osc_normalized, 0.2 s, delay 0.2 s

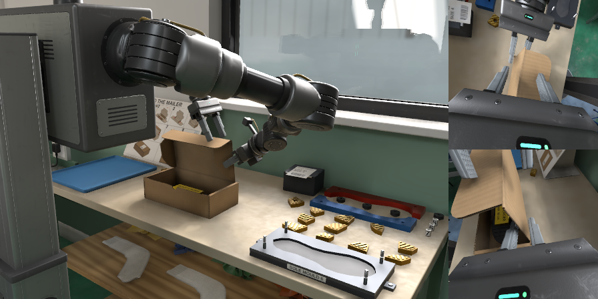R 570 -20 946, 0 82 -57, 99 7 10, 23. L 549 23 1033, 2 -49 -87, -100 -5 0, 58. Base. Camera -444 -859 1346, 73 63 -26, 65 -76 1

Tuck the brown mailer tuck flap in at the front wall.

[0.041, -0.162, -0.029, -0.025, 0.010, 0.003, 0.30, -0.093, -0.017, -0.056, 0.030, 0.007, 0.012, 0.09, 0.000, 0.000, 0.000]
